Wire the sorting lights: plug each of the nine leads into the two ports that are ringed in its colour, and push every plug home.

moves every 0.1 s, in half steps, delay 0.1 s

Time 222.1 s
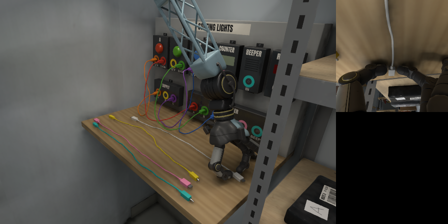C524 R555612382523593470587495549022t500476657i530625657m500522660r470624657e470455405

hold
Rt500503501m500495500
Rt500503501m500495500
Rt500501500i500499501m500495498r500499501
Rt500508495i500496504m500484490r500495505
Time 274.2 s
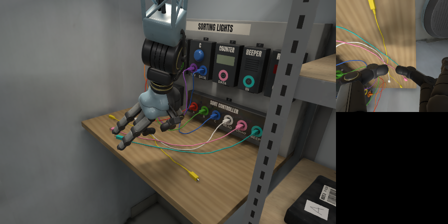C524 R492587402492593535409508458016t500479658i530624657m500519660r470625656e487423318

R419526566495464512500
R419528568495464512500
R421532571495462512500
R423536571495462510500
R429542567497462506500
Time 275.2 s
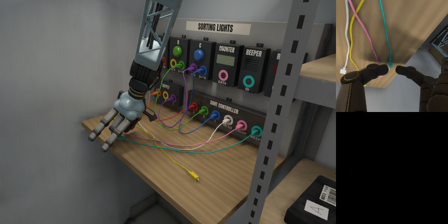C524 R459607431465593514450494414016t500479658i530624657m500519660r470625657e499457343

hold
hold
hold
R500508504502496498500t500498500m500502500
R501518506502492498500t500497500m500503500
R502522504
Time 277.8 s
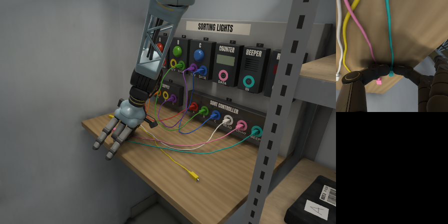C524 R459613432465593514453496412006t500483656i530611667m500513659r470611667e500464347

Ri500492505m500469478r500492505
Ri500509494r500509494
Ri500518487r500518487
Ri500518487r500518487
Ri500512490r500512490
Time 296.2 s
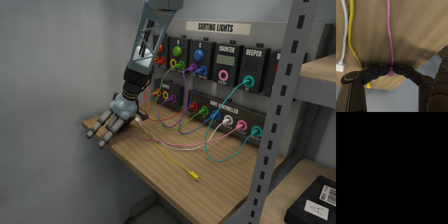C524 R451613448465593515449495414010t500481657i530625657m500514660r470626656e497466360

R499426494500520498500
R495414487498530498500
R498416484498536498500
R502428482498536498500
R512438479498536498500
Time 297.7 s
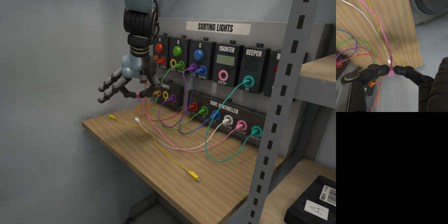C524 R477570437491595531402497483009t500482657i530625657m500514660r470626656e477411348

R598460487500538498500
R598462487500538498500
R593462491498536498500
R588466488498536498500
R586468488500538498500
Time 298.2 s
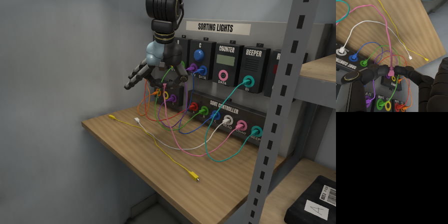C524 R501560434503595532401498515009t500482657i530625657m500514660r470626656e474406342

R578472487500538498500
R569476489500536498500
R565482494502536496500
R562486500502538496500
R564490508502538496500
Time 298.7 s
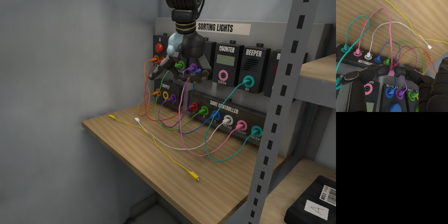C524 R521553431514594530411498547009t500482657i530625657m500514660r470626656e470402344

R568494521503536494500
R577502540502532496500
R577506552500526496500
R564508548500516498500
R543504536
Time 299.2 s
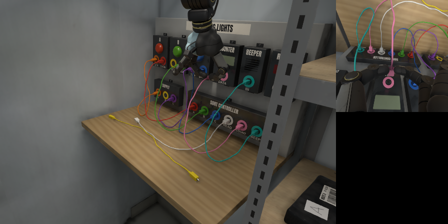C524 R540552438524593526429499570009t500482657i530625657m500514660r470626656e470406358

R520500518500502498500
hold
hold
hold
R500500498
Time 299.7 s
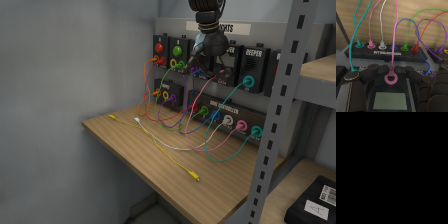C524 R546553442526593525431500573009t500482657i530625657m500514660r470626656e471409362

hold
hold
hold
R500500500
R504500502500498498500
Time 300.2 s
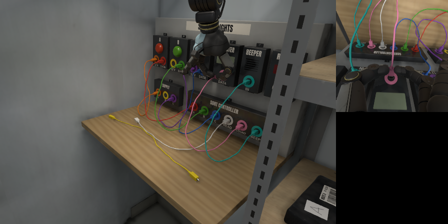C524 R546553442526593525431500573009t500482657i530625657m500514660r470626656e471409362

R506502505500496498500
R505502507
R506500505
R505498507
R507498507
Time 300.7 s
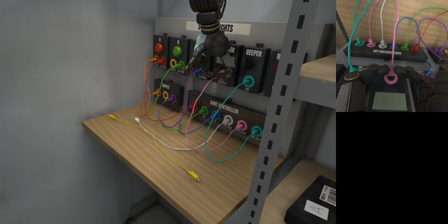C524 R547553443526593525430500571009t500482657i530625657m500514660r470626656e472410362

R509500509500496500500
R509500507500492500500
R509500507500490500500
R511498509502492500500
R511500511502494500500
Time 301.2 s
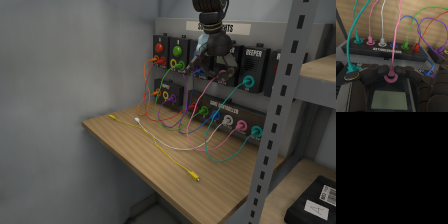C524 R548553445525593526427500568009t500482657i530625657m500514660r470626656e474413361

R513500513
R500500500500500500500
hold
R498502500
hold
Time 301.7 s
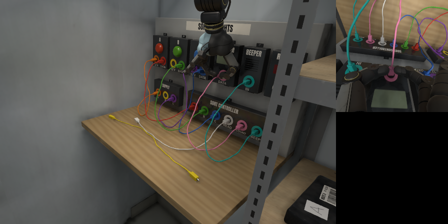C524 R549553445525593527426500567009t500481657i530625657m500514660r470626656e475413359

R500500502
hold
hold
R503500506500498500500
R507500509
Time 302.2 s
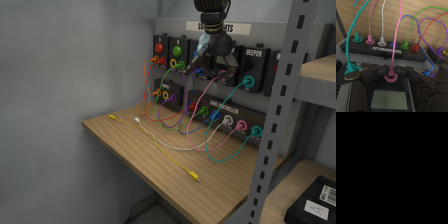C524 R549553445524593527426500567009t500481657i530625657m500514660r470626656e475413359

R511498513
R513498515
R516500520
R518502520
R514502517
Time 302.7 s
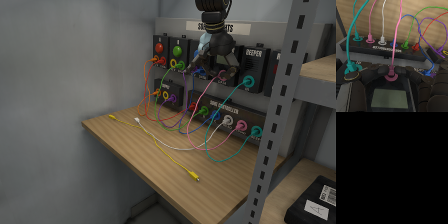C524 R550553446524593527425500566010t500482657i530625657m500515660r470626656e476414359

hold
hold
R515502515500498498500
Rt500515492i500501499m500475484
R509500509t500506497m500489495
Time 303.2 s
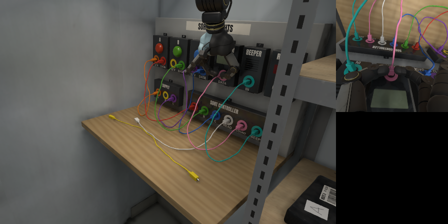C524 R550553446524593527426500567010t500482657i530625657m500515660r470626656e476415360

R502500502500500500500t500499500i500501500m500499500
R500500500m500500501
R498500500t500499500m500501500
R487496489498498502500t500499500
R470492473t500497500m500503500
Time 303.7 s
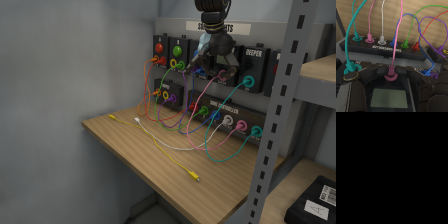C524 R549553446525593528426500567012t500480657i530625657m500516660r470626656e476414360

R444484452500498500500t500495500m500506500
R424480438500494500500t500497501m500505500r500499501
R409484439502488502500i500500501
R405494447504482504500
R403512468505476507500
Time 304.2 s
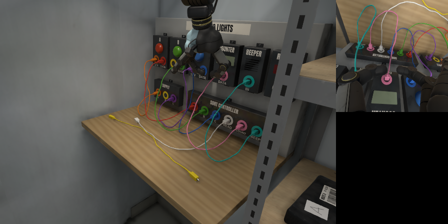C524 R535549435523593529423500563021t500476657i530626656m500521660r470625656e468402352

R400528492507472509500
R404546519507468509500
R409554531505468507500
R410554537504470504500
R406552535502474504500
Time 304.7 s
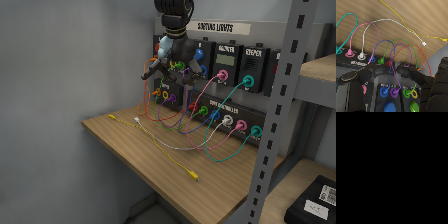C524 R510557434511592538410493543022t500476658i530624657m500521660r470625657e471403343

R403550531502474502500
R403548529502476502500
R403546527500476502500
R401546527500476502500
R403548527500476500500
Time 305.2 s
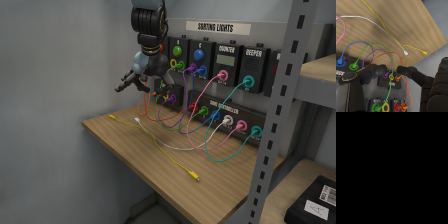C524 R486569442500592540403491522022t500476658i530624658m500521660r470625657e473408355

R403548527500476500500
R407550531500472500500
R412554536500470500500
R431558546498466498500
R457562554498464498500
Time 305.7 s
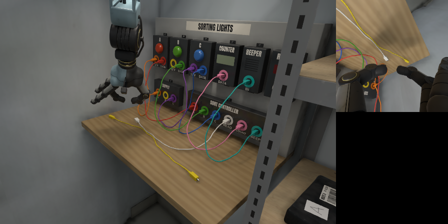C524 R462582450491592539400491499022t500476658i530624658m500521660r470625657e470415373

R496562562498464496500
R534560562500466496500e567608490
R560558560500466496500e568614481
R569560557500468496500e558614486
R556554542502476498500e539594494
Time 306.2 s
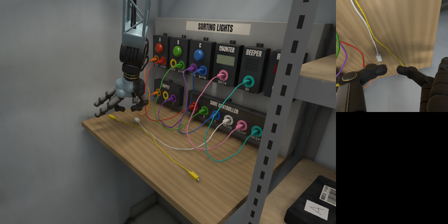C524 R462598465483593533406494468022t500476658i530624658m500521660r470625657e482438378

R534546521502486498500e524568496
R513526507502494498500e512536497
Re502510502
hold
R500500500500500500500
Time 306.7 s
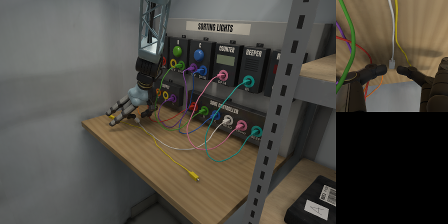C524 R471608471479593531411495456022t500476658i530624658m500521660r470625657e489454376

hold
hold
hold
R498506498
R498514496
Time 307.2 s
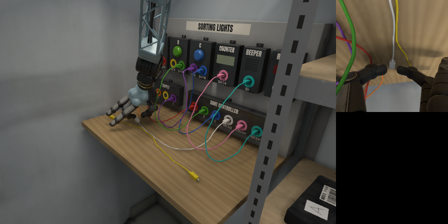C524 R471608471479593531411495456022t500476658i530624658m500521660r470625657e489454376

R498520496
R500520498
R500518500
R498516500
hold
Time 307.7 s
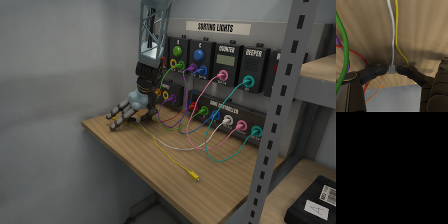C524 R470612470479593531411495456022t500476658i530624658m500521660r470625657e489457377

hold
R500500500i500498501
Ri500501499
hold
Ri500504497
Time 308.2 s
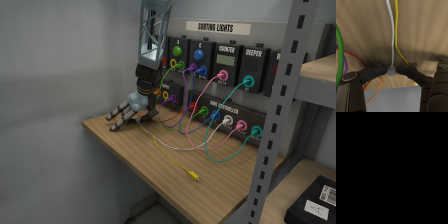C524 R470613470479593531411495456022t500476658i530623659m500521660r470625657e489458377

Ri500505496
R500502500i500501499
R500504500
Rt500499501i500498502
Ri500502498
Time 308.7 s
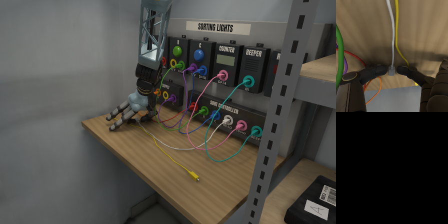C524 R470613470479593531411495456021t500477657i530625657m500521660r470625657e489458377

Ri500502498
hold
Ri500499500
Ri500502498
Rt500498502i500501499
Rt500500501i500501499m500498500
Rt500504501m500495500
hold
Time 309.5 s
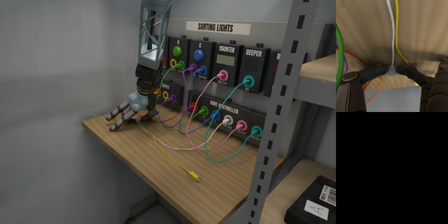C524 R470613470479593531411495456021t500477657i530624657m500521660r470625657e489458378

Rt500504500m500495500
Rt500504500m500495500
Rt500502498m500494497r500499501
Rt500510494i500497502m500482489r500495504
Rt500517490i500494505m500472481r500493506
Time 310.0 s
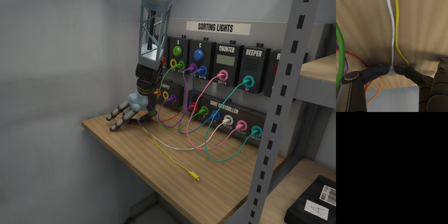C524 R470613470479593531411495456012t500480657i530624658m500515660r470625657e489458377

R500504500t500519489i500490508m500470479r500493506
Rt500520488i500489508r500492506
Ri500489509m500469479r500492506
Rt500520488i500490508m500469478r500492506
Ri500490507r500492505
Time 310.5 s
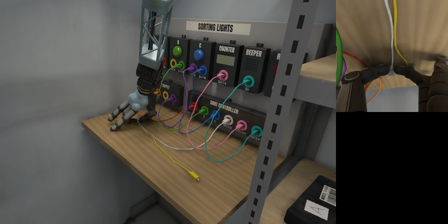C524 R470613470477593530411493456009t500482658i530618663m500514660r470613666e490459377

Rt500521487i500490507m500468477r500492505
Ri500507494r500515488
Ri500505496
R502506500i500503498r500517487
Rt500520487
